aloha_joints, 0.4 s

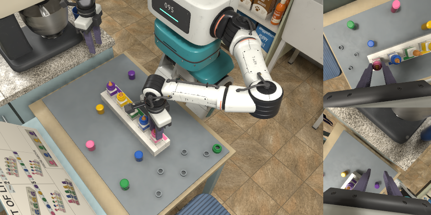R joints 117 55 -107 125 -75 86 127, 360 -218 177, 0 0 -100, -87 -50 0, 48. L joints 104 54 -108 114 96 -81 -132, 412 235 111, -1 0 -100, -20 -98 0, 34. Torso joints 326. Base. Camera 745 640 1019, -38 -43 -82, -76 66 1
[1.821, 0.936, -1.878, 1.996, 1.670, -1.419, -2.312, 0.26, 2.043, 0.964, -1.875, 2.182, -1.305, 1.499, 2.218, 0.38, 0.326, 0.000, 0.000, 0.000]

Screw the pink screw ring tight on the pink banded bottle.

[1.812, 0.938, -1.866, 1.995, 1.665, -1.425, -2.465, 0.00, 2.043, 0.964, -1.874, 2.181, -1.305, 1.499, 2.218, 0.38, 0.326, 0.000, 0.000, 0.000]
